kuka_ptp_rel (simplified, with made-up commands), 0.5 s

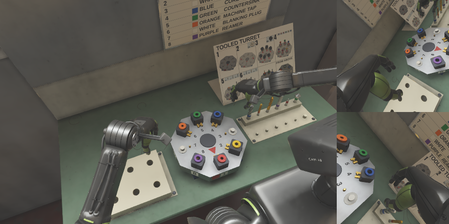R joints 95 45 -90 120 -120 69 -118, 479 -97 170, 7 3 -100, 94 33 8, 43, tips 15 18 125, 24 76 126, 6 75 125, -10 40 66, -21 39 59. L joints 121 85 -91 121 103 -77 8, 380 313 276, 0 0 -100, -86 51 0, 58, tips 15 -10 125, 24 -83 126, 6 -83 125, -10 -40 66, -21 -40 59. Torso joints 467. Base. Camera -42 339 929, 61 -15 -78, -34 -93 -10

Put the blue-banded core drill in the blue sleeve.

R: PTP_REL {A1 -4.59, A2 9.63, A3 -2.57, A4 3.79, A5 -6.77, A6 -4.03, A7 0.58}
L: PTP_REL {A1 -0.10, A2 -0.04, A3 -0.08, A4 -0.12, A5 -0.05, A6 0.11, A7 -0.10}
L: GRIP(58.1)
